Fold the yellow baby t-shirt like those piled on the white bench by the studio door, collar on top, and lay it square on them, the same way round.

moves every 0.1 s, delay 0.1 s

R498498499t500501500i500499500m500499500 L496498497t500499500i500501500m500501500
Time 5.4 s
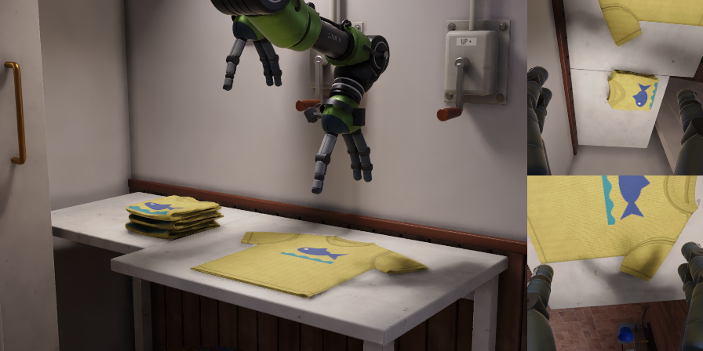C510 R533562598500600500563500578126t500425646i512574647m488574647e492476548 L491521657500600500437500422126t500575645i512426647m488426647e437434621

R499501499500503497500t500504501i500497501m500497501 L495505500503497500500t500496501i500503501m500503501
R499506499501508492500t500515505i500489504m500489504 L495517504507491500500t500485505i500511504m500511504
R499510499501513487500t500503501i500498501m500498501 L493527508510486500500t500497501i500503501m500503501e491529495
R499512499502515485500t500514504i500489503m500489503 L492531509512483500500t500486504i500512503m500512503e488538493
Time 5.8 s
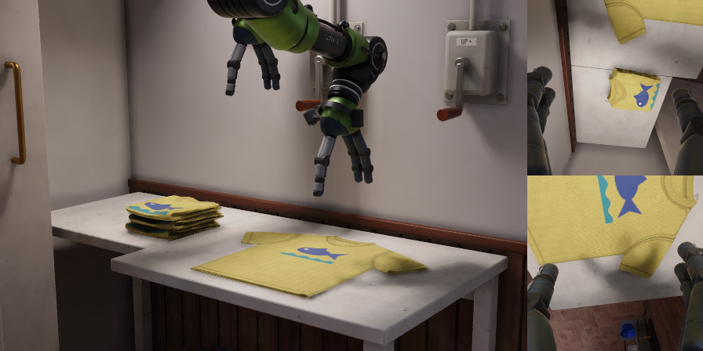C510 R533563598505600500567497575118t500433648i512568649m488568649e492477547 L491524659500600504442503419119t500567648i512431649m488431649e437436621

R499510498502516485500t500496497i500502498m500502498 L489530507512483500500t500504497i500498498m500498498e482551488
R498509498502516486500t500497497i500501498m500501498 L486525502511483499500t500503497i500499498m500499498
R498508497502516487500t500495496i500503497m500503497 L483522497510483499500t500505496i500497497m500497497
R497507497502516488500t500500498i500500498m500500498 L481521495510483499500t500500498i500501498m500501498
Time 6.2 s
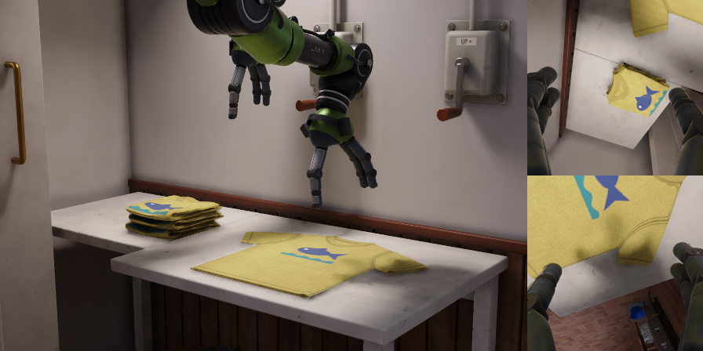C510 R533567598521598500577483561117t500433647i512567648m488567648e486483542 L488534661497599517459514410117t500567647i512433648m488433648e431452617

R496506496503517488500t500503499i500498499m500498499 L482522496511482499500t500496499i500503499m500503499
R495506496504518488500t500503500i500496500m500496500 L482523496511481499500t500496501i500502501m500502501
R494506495504519488500t500510502i500493502m500493502 L482523497510480498500t500486502i500510502m500510502
R493505495504519488500t500501500i500499500m500499500 L482523496509480498500t500497500i500504500m500504500
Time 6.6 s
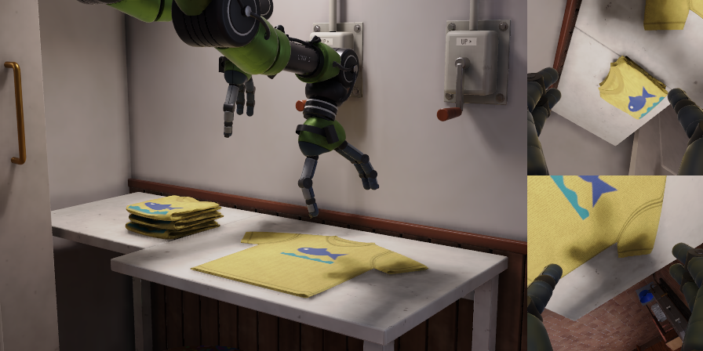C510 R533570597535594497585470544112t500436646i512564647m488564647e481488538 L482542660493596527478525406111t500564646i512436647m488436647e422469610

R492505494505519489500t500504499i500497499m500497499 L481523496508480498500t500491501i500507501m500507501
R491504493505520490500t500501499 L481522495508480498500t500503499i500497499m500497499
R491504493506520491500t500504499i500497499m500497499 L481521494508480497500t500499499i500502499m500502499
R490503493506520491500t500501500i500499500m500499500 L481521493507479497500
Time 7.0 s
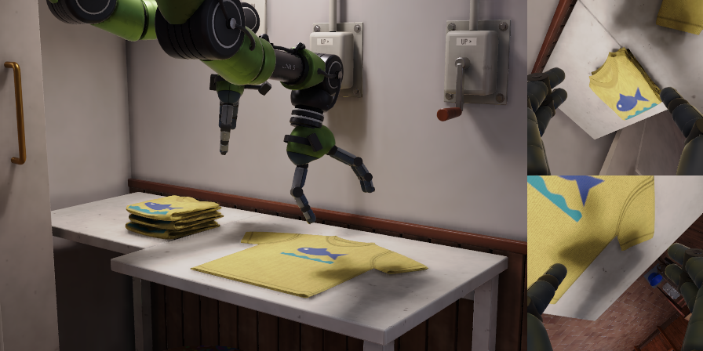C510 R531571595545589493588458522103t500440645i512560646m488560646e475492533 L476550659488593534501535406099t500557646i512441648m488441648e415478605

R488503492506520492500t500511501i500492501m500492501 L480521492506479497500t500497499
R487503492506521493500t500504500i500494500m500494500 L480520492506479497500t500497500i500504500m500504500
R486502492507521494500t500510501i500492501m500492501 L480519491506479497500t500488501i500509501m500509501
R486503492507521495500t500499500i500500499m500500499 L480518490505479496500t500499500i500501500m500501500
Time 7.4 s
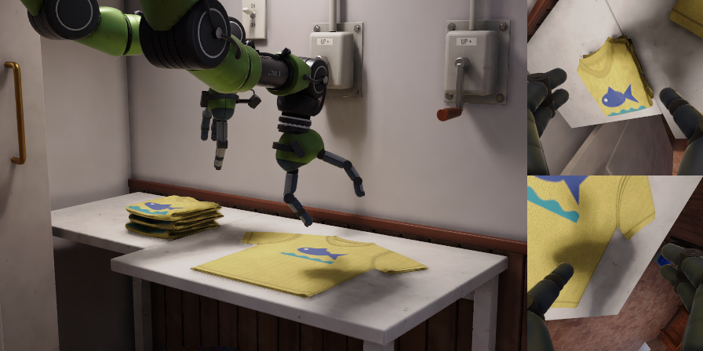C510 R527572592550585487586449498089t500447646i512554647m488554647e470495528 L470557657482591537525541412093t500555646i512445647m488445647e408485599

R485503492507521495500t500501500i500499500m500499500 L480518488504479496500t500497500i500504500m500504500
R484502492508521496500t500512499i500490500m500490500 L480517487504479495500t500496500i500503500m500503500
R483502492508521496500t500503499i500495500m500495500 L480517487504479495500t500500499i500500499m500500499
R482502493508521497500t500501500i500496500m500496500 L481516486503479495500t500497500i500504500m500504500
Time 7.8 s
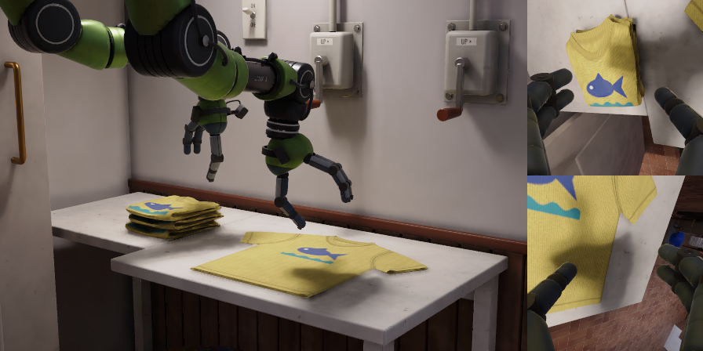C510 R523573590551584482580446473077t500454646i512548647m488548647e466498522 L463563653477590537547544423082t500549646i512450647m488450647e401491594

R481503493508521498500t500499500i500498500m500498500 L481515485502478494500t500493500i500506500m500506500
R480503493509521499500i500497500m500497500 L482514485502478494500t500499500i500501500m500501500
R480502494509521500500t500504500i500495500m500495500 L482513484502479494500t500496500i500505500m500505500
R479502494509521500500t500507500i500495500m500495500 L482512483501479494500i500501500m500501500
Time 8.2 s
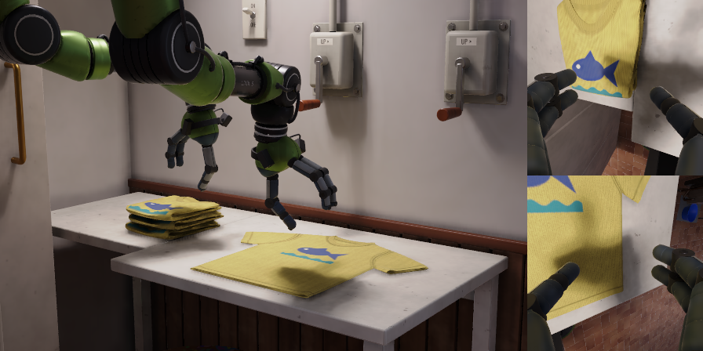C510 R516575587548585478569448449074t500454646i512545647m488545647e462500517 L457568649474591533568542439076t500546646i512453647m488453647e394495588

R479502494509521501500t500501500i500499500m500499500 L482511482500479493500t500488499i500509500m500509500
R478502495510521502500t500505500i500496500m500496500 L483510482500479493500t500496500i500504500m500504500
R478501496510521503500t500516498i500487499m500487499 L484509482500479492500t500496500i500505500m500505500
R477501497510521503500t500503500i500495500m500495500 L485508481499479492500t500497500
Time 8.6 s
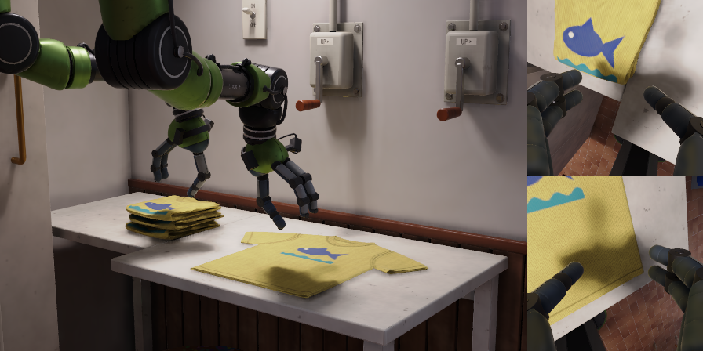C510 R509575586541588476554455429065t500459646i512541647m488541647e458501511 L451572643473593527583536458063t500539645i512459647m488459647e386499583

R477501497510520504500t500509498i500492499m500492499 L485507481498479492500t500488498i500508499m500508499
R476500498511520505500t500496500i500501500m500501500 L486505480498479492500t500498500i500505500m500505500
R476500498511520506500t500501500i500499500m500499500 L487504480498480491500t500493499i500507499m500507499
R476498500511520506500t500499501i500499500m500499500 L488503479497480491500t500502501i500501500m500501500
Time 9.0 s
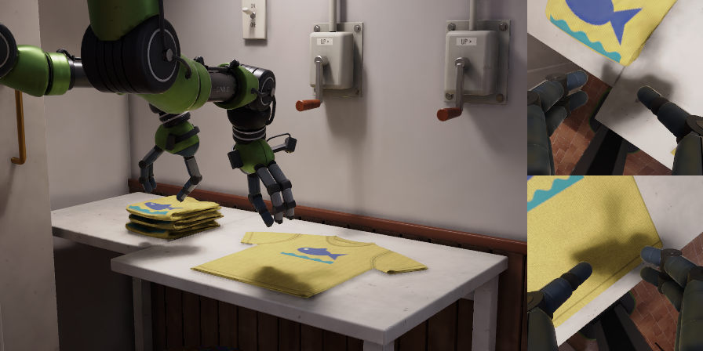C510 R501576585531593478537467413050t500467645i512534646m488534646e455502506 L447575636476595519594527479051t500533645i512465646m488465646e378501577

R475498500511520507500i500499500m500499500 L488501479497480490500t500498500i500502500m500502500
R475497502511519508500t500511498i500491499m500491499 L489499480496480490500t500489498i500509499m500509499
R475496502512519509500t500504500i500496500m500496500 L489498480496480490500t500497500i500505500m500505500
R475495503512519509500i500498500m500498500 L490496480496481489500t500500501i500501500m500501500
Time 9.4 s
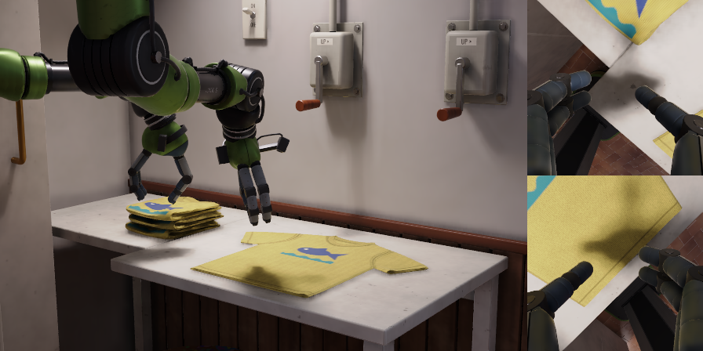C510 R493575586518597484518481404042t500471644i512530646m488530646e452503500 L443575629484598510599516501040t500527644i512470646m488470646e370503570

R475493504512519510500t500510498i500492499m500492499 L491494479495481489500t500492498i500507499m500507499
R475492504512518510500t500501501i500497501m500497501 L492492479495481489500t500500501i500503501m500503501
R478492504511516510500t500512497i500491498m500491498 L493492482495483490500t500489497i500509499m500509499
R485494502t500496502i500501501m500501501 L495494488496489493500t500504502i500500501m500500501
